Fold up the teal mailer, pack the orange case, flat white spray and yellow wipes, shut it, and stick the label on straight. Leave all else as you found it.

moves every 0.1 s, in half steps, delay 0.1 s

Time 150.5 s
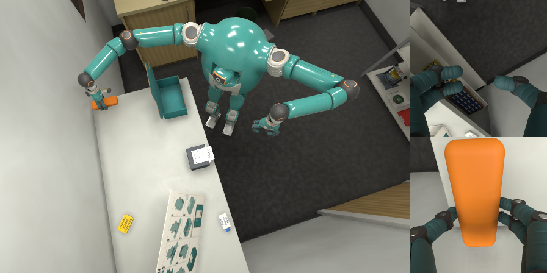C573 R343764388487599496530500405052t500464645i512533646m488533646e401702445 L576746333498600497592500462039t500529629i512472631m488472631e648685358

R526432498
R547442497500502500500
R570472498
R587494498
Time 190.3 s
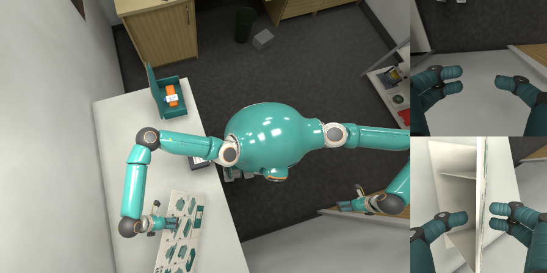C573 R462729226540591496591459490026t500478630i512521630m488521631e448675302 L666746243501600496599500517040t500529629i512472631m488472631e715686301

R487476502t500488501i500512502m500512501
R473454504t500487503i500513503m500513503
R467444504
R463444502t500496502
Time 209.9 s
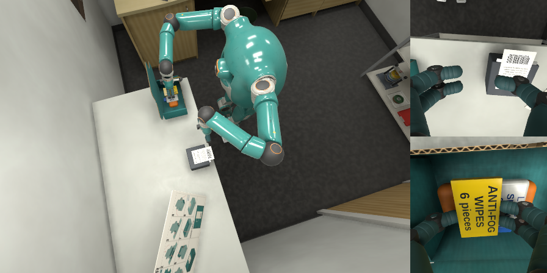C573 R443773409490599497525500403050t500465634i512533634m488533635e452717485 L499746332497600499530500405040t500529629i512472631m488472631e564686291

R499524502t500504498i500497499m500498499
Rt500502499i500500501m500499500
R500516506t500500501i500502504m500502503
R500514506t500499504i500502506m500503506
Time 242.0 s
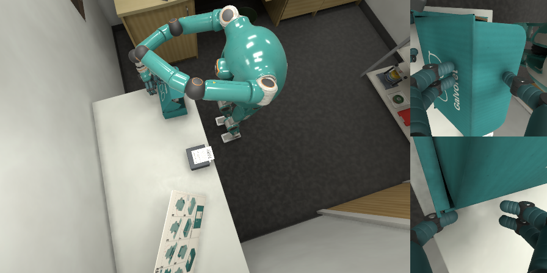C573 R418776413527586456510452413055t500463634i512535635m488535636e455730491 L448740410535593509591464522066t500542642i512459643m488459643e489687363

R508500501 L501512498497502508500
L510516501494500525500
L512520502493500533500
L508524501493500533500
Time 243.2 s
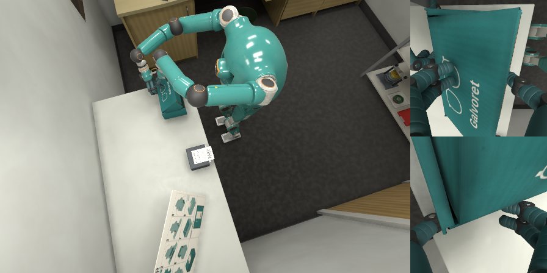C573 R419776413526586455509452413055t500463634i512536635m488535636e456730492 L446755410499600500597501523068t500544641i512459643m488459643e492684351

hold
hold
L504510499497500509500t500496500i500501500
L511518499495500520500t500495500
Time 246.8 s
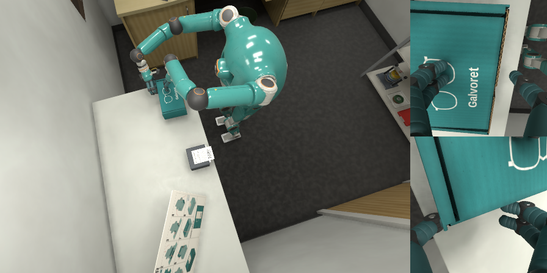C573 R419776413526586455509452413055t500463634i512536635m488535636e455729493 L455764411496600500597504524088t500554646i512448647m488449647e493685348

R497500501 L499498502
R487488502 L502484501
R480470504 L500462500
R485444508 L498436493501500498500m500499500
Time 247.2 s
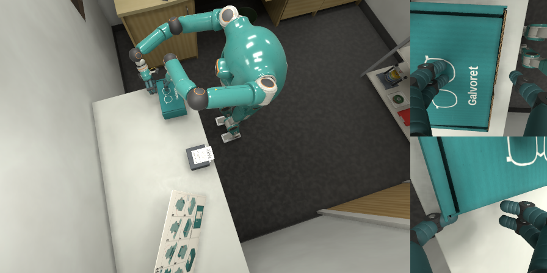C573 R417774413526585455509452413055t500463634i512536635m488535636e455729492 L455761411496600500597504524089t500554646i512447647m488448647e493684348

R492424512 L499430478
R495414515 L495458447e522476461
R495416520 L490492418e524494443
R497424533 L486508404e526506435
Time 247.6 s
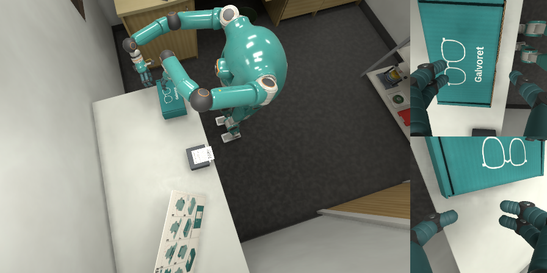C573 R416755417526586455509452413055t500463634i512536635m488535636e453719493 L454750401497600500597503524089t500554646i512447647m488448647e498678340

R497434552 L486512403
R500450570 L486512404
R501464578 L488512405
R500468582 L486512404
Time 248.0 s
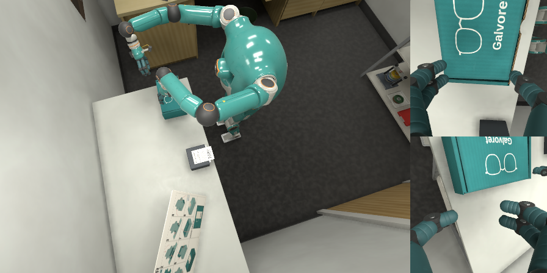C573 R415744429526586455509452413055t500463634i512536635m488535636e454714500 L451752382497600500597503524089t500554646i512447647m488448647e502680329

R500470574 L487510413e527506458
R500484542e509486528 L494506449
R500496513 L499500485
hold
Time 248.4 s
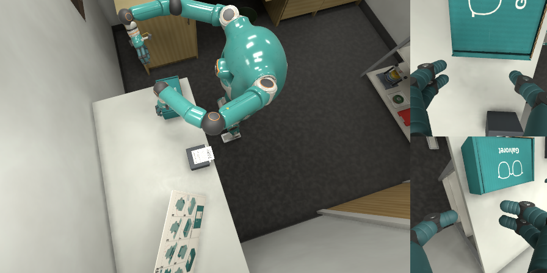C573 R415738441526586455509452413055t500463634i512536635m488535636e457711510 L449754367497600500597503524089t500554646i512447647m488448647e508682320

hold
hold
hold
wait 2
Lt500501500m500499500
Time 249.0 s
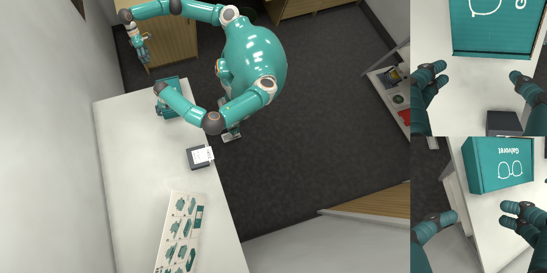C573 R415739441526586455509452413055t500463634i512536635m488535636e457711510 L449754367497600500597503524089t500554646i512447647m488448647e508682321

Lt500504500i500496500m500496500
Lt500511501i500489501m500489501
Lt500516501i500483500m500483500
Lt500514500i500483499m500486500
Lm500489499
Lt500507498
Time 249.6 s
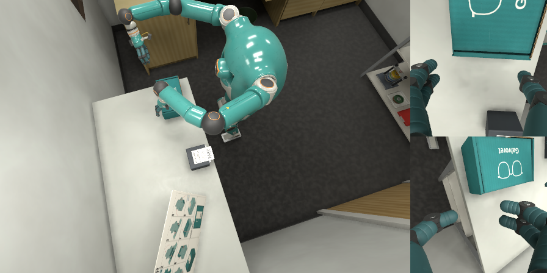C573 R415739441526586455509452413055t500463634i512536635m488535636e457711510 L449754367497600500597503524120t500569647i512431647m488432647e508682321

Lt500504499
hold
Lt500501500 B499500502
B494497511
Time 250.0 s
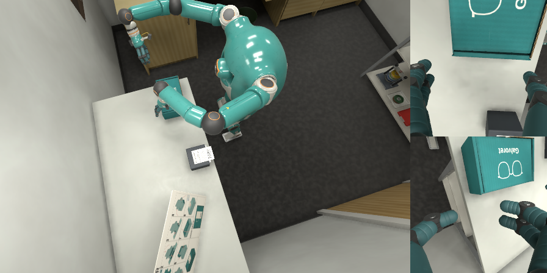C573 R415739441526586455509452413055t500463634i512536635m488535636e457711510 L449754367497600500597503524126t500575645i512426646m488426647e508682321

B485491526
R504498501 B475485542
B467481555
B463478563
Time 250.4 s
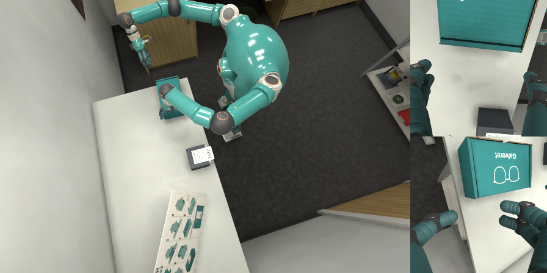C573 R421739433531586458517452414055t500463634i512536635m488535636e456711505 L461754363497600500594503533126t500575645i512426646m488426647e529682324

B462477565
L498502499 B464479562
B470482553
B478487539
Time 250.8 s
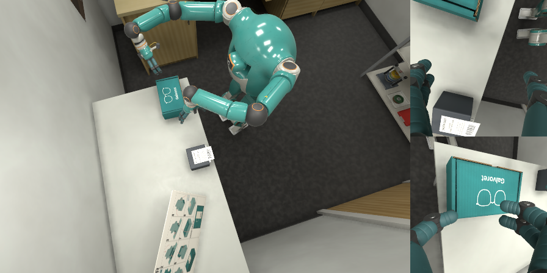C573 R435739421538586465534452419055t500463634i512536635m488535636e455711498 L488754361497600499586503550126t500575645i512426646m488426647e560682334

B487492524
hold
hold
hold
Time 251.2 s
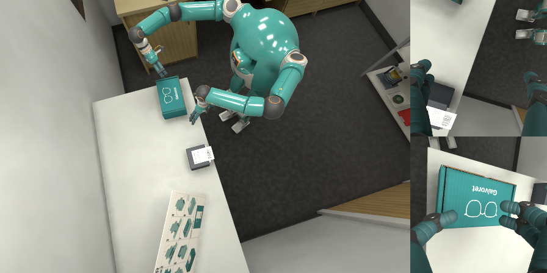C573 R440739418540586467539452421055t500463634i512536635m488535636e455711497 L496754361497600499583503556126t500575645i512426646m488426647e567682337

L500500500
hold
hold
hold
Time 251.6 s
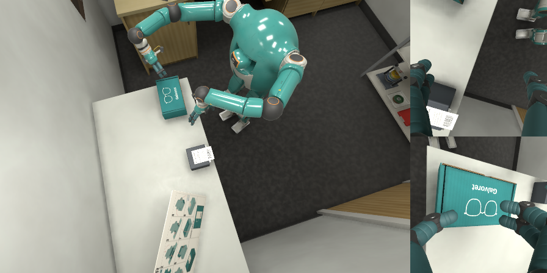C573 R439739418540586467538452421055t500463634i512536635m488535636e454711497 L496754360497600499583503555126t500575645i512426646m488426647e567682336

hold
R497500497503502503500t500507495i500493495m500494495 L512498483494502513500t500493500i500507500m500507500
R493500496508506507500t500505498i500499500m500499500 L525498468485504527500t500488500i500513500m500512500
R494500494509506510500t500506498i500496500m500496500 L530496462483504532500t500488500i500512500m500511500
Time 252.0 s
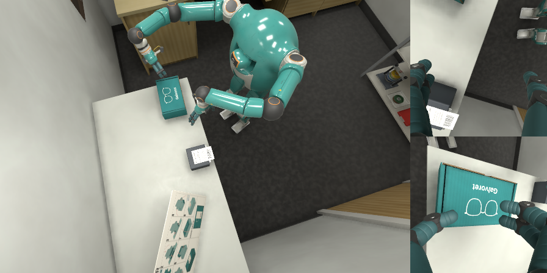C573 R438739417538587468538454420049t500467632i512533633m488533634e454710496 L497754358491599495583510554124t500571646i512430647m488430647e574681333

R494500494508506509500t500498500i500499498m500499498 L529498463485504531500t500490500i500511500m500510500
R491502495508506507500t500506497i500493496m500492496 L527500463485504531500t500493500i500512500m500511500
R491502497510506508500t500501500i500498499m500498499 L527500463483504530500t500495500i500512500m500511500
R491500495509506510500t500510496i500492497m500493497 L529498463483504530500t500495500i500512500m500510500
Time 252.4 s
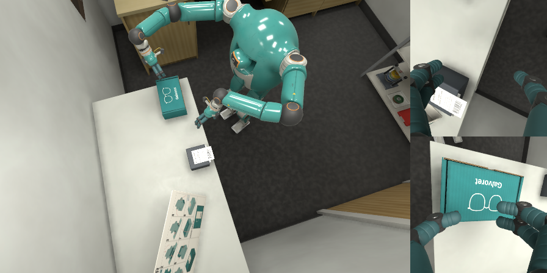C573 R436740416531591472537462415041t500470630i512529631m488529632e454708493 L503753349467593484579537549097t500559646i512445647m488444647e590681328

R494502494508506509500t500501499i500496499m500497499 L529500463483504530500t500494500i500512500m500511500e572506486
R494502494508506507500t500507497i500495497m500495497 L529500463483504530500t500492500i500512500m500511500
R491500495510506508500t500510496i500493497m500492497 L527500465483504530500t500492500i500512500m500511500
R491500495509506510500t500499500i500498500m500498500 L527500463483502530500t500491500i500512500m500511500
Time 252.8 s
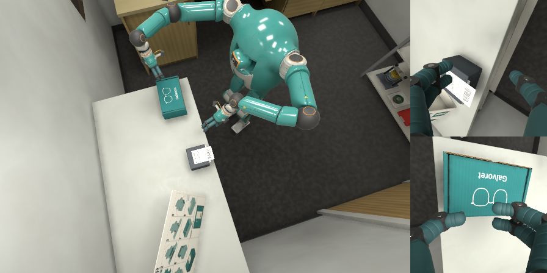C573 R435740415525594477535470411030t500476628i512524630m488524630e455706490 L509753341446580474569560540076t500552646i512459647m488457647e607683325

R493502496508506509500t500502499i500495499m500495499 L528500461483504530500t500491500i500512500m500512500
R491502495508506509500t500494503i500504502m500504502 L528500461483504530500t500491500i500512500m500512500
R491502495510504508500 L527500463483504530500t500491500i500505500m500513500
R492502493510506508500t500496502 L525500462483504532500t500489500i500505500m500506500
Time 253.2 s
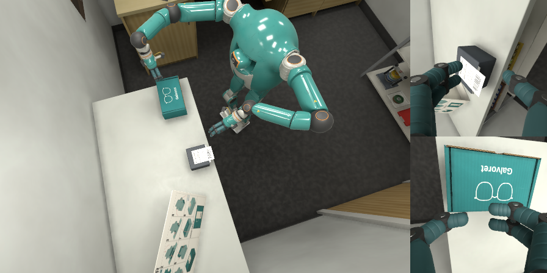C573 R433740414518597482533477408025t500478628i512520629m488520629e455705489 L514752333430564468556577532056t500542646i512471647m488468647e618688325

R492500493508506509500 L526500460483504532500t500488500i500504500m500506500
R493502496508506509500 L528500461483504532500t500487500
R493502496510506508500 L527500463483504532500t500496499i500504499m500505499
R491502495510506508500 L523502463483504530500t500487496i500511497m500511497
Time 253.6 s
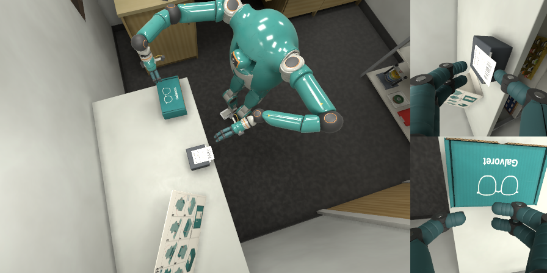C573 R431741413511599488530485406032t500474629i512524630m488524631e455703485 L519752325417541463536591520036t500529646i512477647m488477647e631693326

R491502495508506509500 L521502463482504530500t500497500i500501500m500500499
R492502493508506509500 L512504466484504528500i500498501
R492500493509506510500 L500508468488504523500
R491502495510506508500 L480520472493504515500t500501500m500497501e475528487
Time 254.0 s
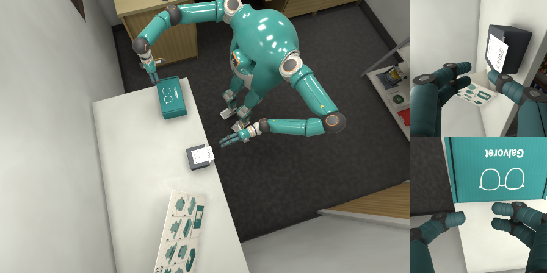C573 R429741412504600495526494403033t500474630i512524630m488524631e456701480 L523752316409515462514599507027t500523646i512480646m488479646e636700327

R493502496508504507500 L463524477496502505500e461526485
L473514487
R498500499501502503500 L491506495
hold
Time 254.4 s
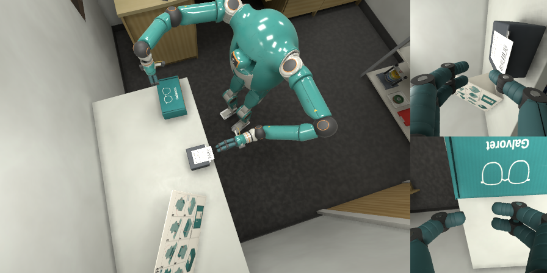C573 R427741411500600500523500403033t500474630i512524630m488524631e457701477 L518756312408510463510599504029t500524645i512478647m488477647e631704325

R500500500500500500500
hold
hold
hold
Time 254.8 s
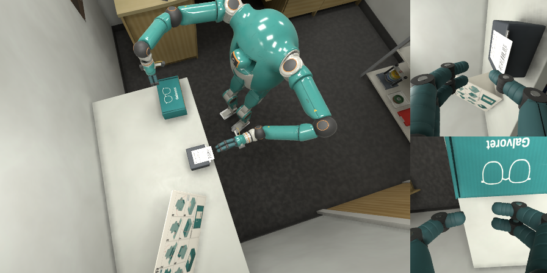C573 R427742411500600500523500403033t500474630i512524630m488524631e457701477 L518756312408510463510599504029t500524645i512478647m488477647e631704325

L501526503
L499552504
L495560503
L487550500i500501500
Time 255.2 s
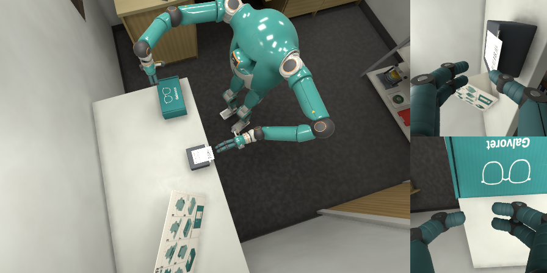C573 R427742411500600500523500403033t500474630i512524630m488524631e457701477 L518763312408511463510599504029t500524645i512478647m488477647e628710324

L475532498t500496499i500503499m500503499
L465514492t500501500i500501500m500501500
L465502490t500496499i500503499m500503499e470506494
L473500493t500500501i500499500m500500501
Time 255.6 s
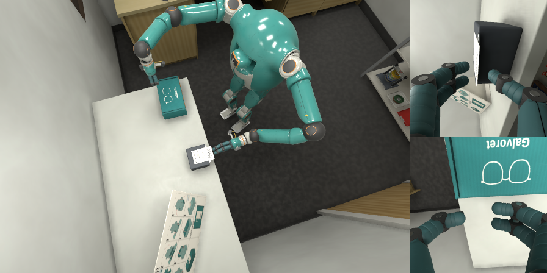C573 R427741411500600500523500403033t500474630i512524630m488524631e457701477 L512769311408510463510599504026t500522645i512480646m488479646e621715323

L486500497
hold
hold
Lt500495500i500503501m500505500
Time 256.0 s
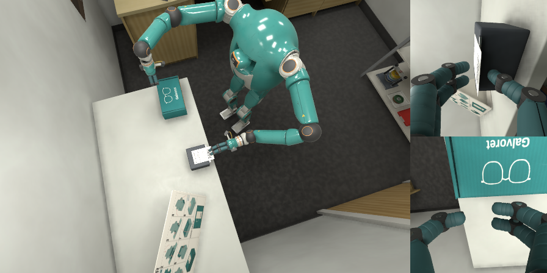C573 R427741411500600500523500403033t500474630i512524630m488524631e457701477 L509769311408510463510599504026t500522646i512479646m488479647e620715322

Li500504501m500506500
L500500500t500494499i500505500m500506499
Lt500494500i500506500m500506500
Lt500495500i500506500m500506500
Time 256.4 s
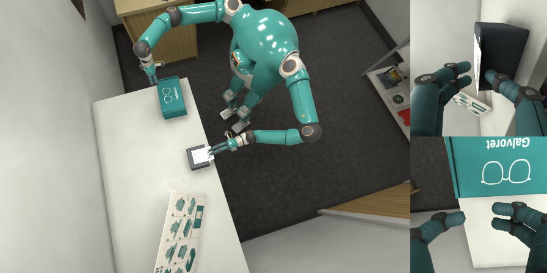C573 R427741411500600500523500403033t500474630i512524630m488524631e457701477 L509769311408510463510599504017t500517646i512482647m488483647e620715322

Lt500496500i500506500m500505500
Lt500495500i500506500m500506500
Lt500495500i500506500m500506500
Lt500495500i500506500m500506500
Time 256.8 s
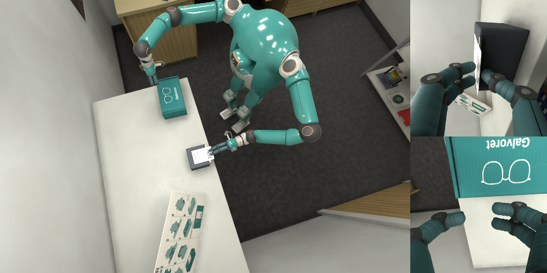C573 R427742411500600500523500403033t500474630i512524630m488524631e457701477 L509769311408510463510599504004t500511645i512489647m488490647e620715322

Lt500495500i500506499
Lt500497498i500503498m500504498
Lt500493497i500506497m500506497
Lt500490494i500508495m500509495
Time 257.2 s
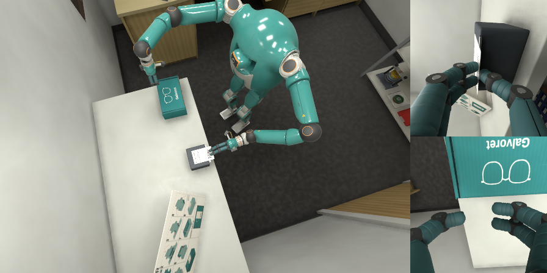C573 R427741411500600500523500403033t500474630i512524630m488524631e457701477 L510769311408510463510599504000t500508646i512493647m488493647e620715322

Li500508496
Lt500489495m500509496
Li500508497
Lt500490496
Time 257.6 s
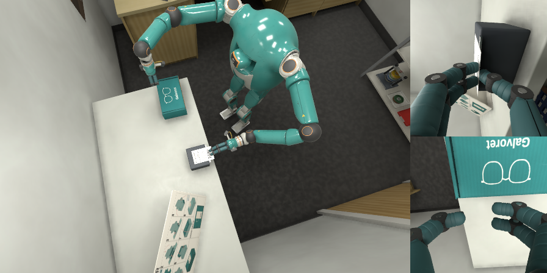C573 R427742411500600500523500403033t500474630i512524630m488524631e457701477 L509769311408510463510599504000t500507645i512493646m488494647e620715322

hold
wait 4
L502490501
L502478501
L504472501
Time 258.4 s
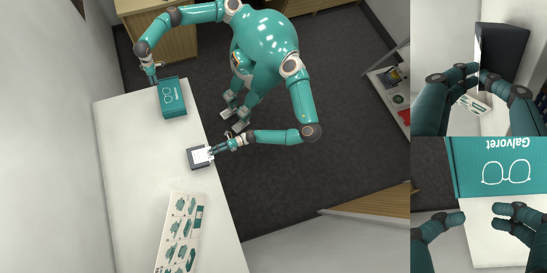C573 R427742411500600500523500403033t500474630i512524630m488524631e457701477 L509768311408511463510599504000t500507645i512494646m488494647e621714322

L504468501
L502458501
L502446501
L502440501
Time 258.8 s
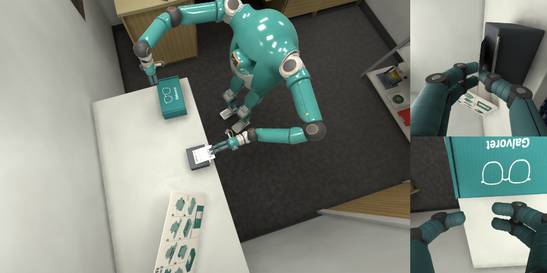C573 R427741411500600500523500403033t500474630i512524630m488524631e457701477 L510761311408511463510599504000t500507645i512494646m488494647e623710323

L500438506
L490438522e503462503
L479442544501500498500
L465452566
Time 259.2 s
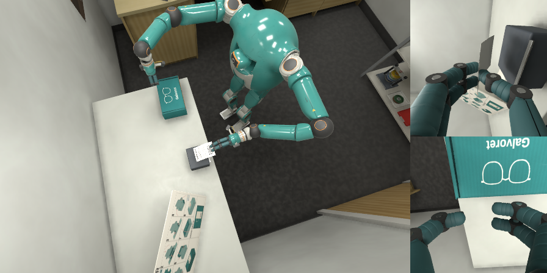C573 R427741411500600500523500403033t500474630i512524630m488524631e457701477 L510748313408511463510599504000t500507645i512494646m488494647e626702324

L457462583501500496500
L453468590501500496500e431496492
L452468592501500496500e420496494
L452468592e415498497
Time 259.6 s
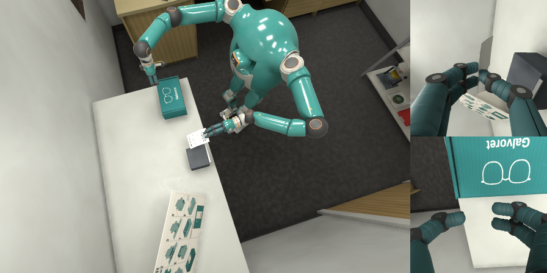C573 R427741411500600500523500403033t500474630i512524630m488524631e457701477 L500738332408514463513599505000t500507645i512494646m488494647e612699322

L452470592501500496500e406498502
L453468590499500496500e402494509
L455468590501502496500e399490517
L454472592501502496500e394490526
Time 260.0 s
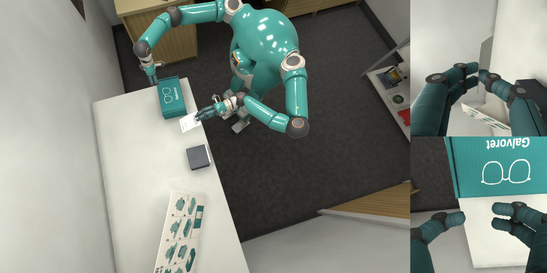C573 R427741411500600500523500403033t500474630i512524630m488524631e457701477 L489731352409517463516599505000t500507645i512494646m488494647e590698324

L455480595501500496500e391496535
L464500593501500496500e395508541
L474530590501500496500e402526545
L483560581501500496500e413548545
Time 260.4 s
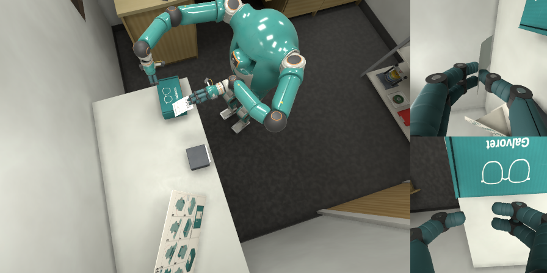C573 R427742411500600500523500403033t500474630i512524630m488524631e457701477 L481730373409520464519598506000t500507645i512494646m488494647e567700332

L488570572501500496500e428554545
L474568569502500494500e430554552
L452546573501502496500e431538561
L433522568499502496500e434520564
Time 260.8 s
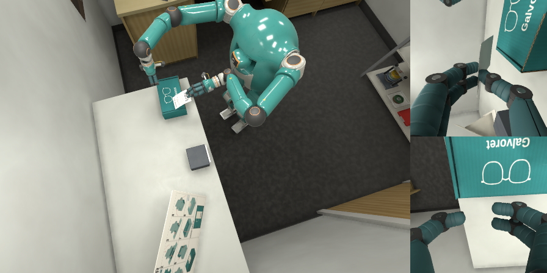C573 R427742411500600500523500403033t500474630i512524630m488524631e457701477 L475743389410523464522597507000t500507645i512494646m488494647e551711344

L419498564499502496500e442504567
L414488560501500496500e448496567
L418488557501500496500e454494567
L447514543501502496500e469510549
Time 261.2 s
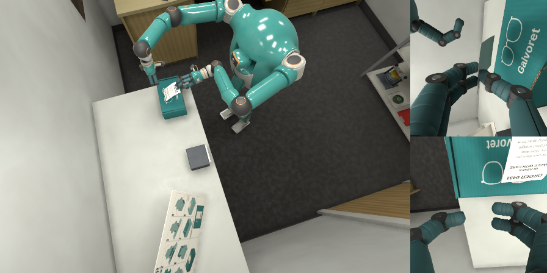C573 R427741411500600500523500403033t500474630i512524630m488524631e457700477 L458743403410526464525597507000t500507645i512494646m488494647e539711359

L480534527e485522527
L506548513e496528511
L515544505
L511528504
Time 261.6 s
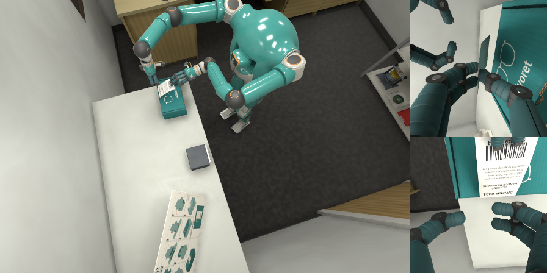C573 R427742411500600500523500403033t500474630i512524630m488524631e457701477 L454750408410527465526596507000t500507645i512494646m488494647e537715363

L504510501
hold
hold
hold
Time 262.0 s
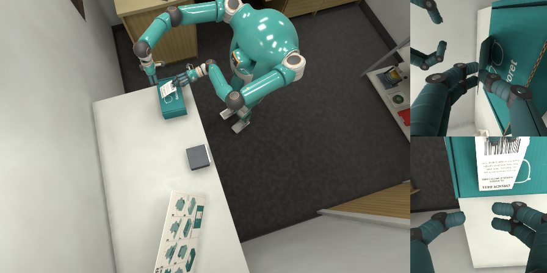C573 R427741411500600500523500403033t500474630i512524630m488524631e457701477 L455753409410527465526596507000t500507645i512494646m488494647e537718363

hold
L501500498
hold
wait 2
R506534477 L498500499
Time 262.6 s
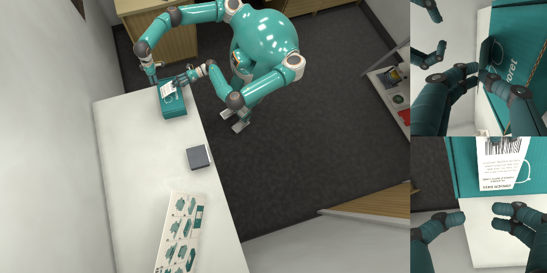C573 R427742411500600500523500403033t500474630i512524630m488524631e457701477 L455753409410527465526596507000t500507645i512494646m488494647e537718363

R509566454 L496502499
R510576453 L496504499
R508562465 L496502499
R504554482 L496502501
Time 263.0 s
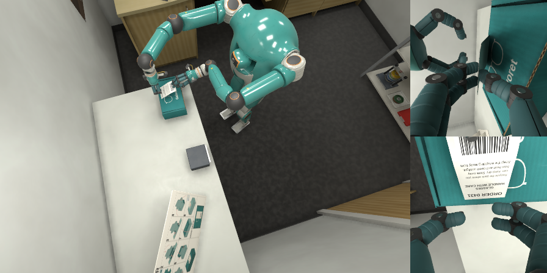C573 R429756402500600500523500403033t500474630i512524630m488524631e459708470 L454754408410527465526596507000t500507645i512494646m488494647e537718363

R501542496
R502536501
R501528498
R500522500e499504502
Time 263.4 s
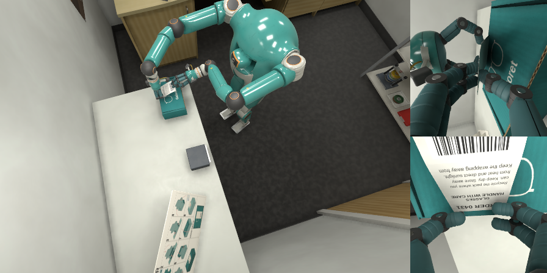C573 R430764402500600500523500403033t500474630i512524630m488524631e459712469 L454754408410527465526596507000t500507645i512494646m488494647e537718363

R500516500
R500514500
R500516500
R499514502i500501502
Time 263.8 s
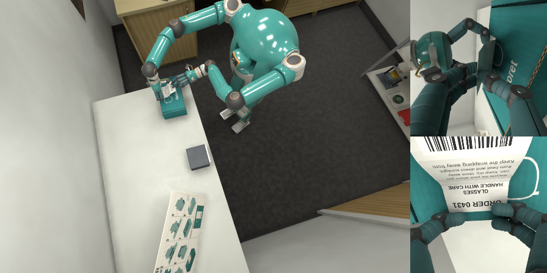C573 R430766401500600499523500403032t500474629i512523629m488524630e459712470 L454754408410527465526596507000t500507645i512494646m488494647e537718363

R499514502
Ri500502503
hold
Ri500502504m500502502 Lt500493496i500505498m500506497
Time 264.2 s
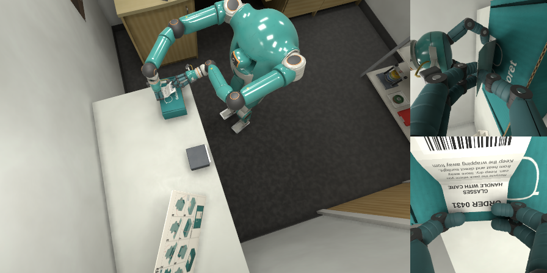C573 R430766401500600499523499403032t500474629i512523629m488524629e459712470 L454754408410527465526596507000t500507645i512494646m488494647e537718363

Ri500503504 Lt500497499i500502499m500502499
Rt500500501 L498498499t500501500i500499500m500499500
Lt500502500i500498500m500498500
Rt500500502i500504504 Lt500503500i500496500m500497500
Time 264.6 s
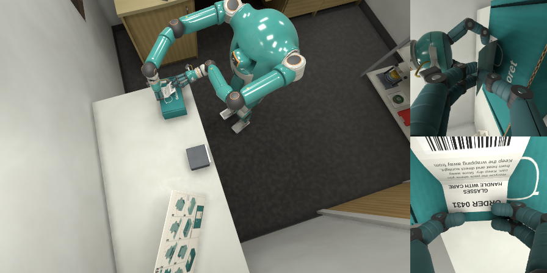C573 R430766401500600499523499403032t500474629i512523630m488524630e459712470 L454754408410527465526596507000t500509646i512493647m488492647e537718363

Rm500502503 Lt500504500i500495500m500496500
Lt500507500i500494500m500494500
Ri500504504m500503503 Lt500507500i500495500
Lt500507500
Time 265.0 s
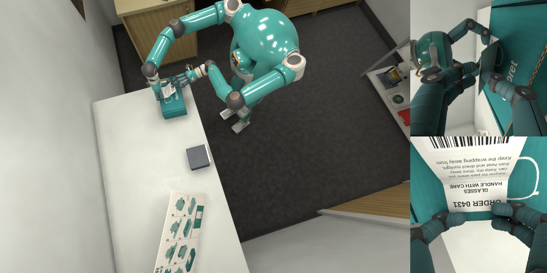C573 R430766401500600499523499403032t500475630i512524630m488524630e459712470 L454754408410527465526596507008t500513645i512488646m488488647e537718363

Ri500505503
hold
Rt500499501
hold
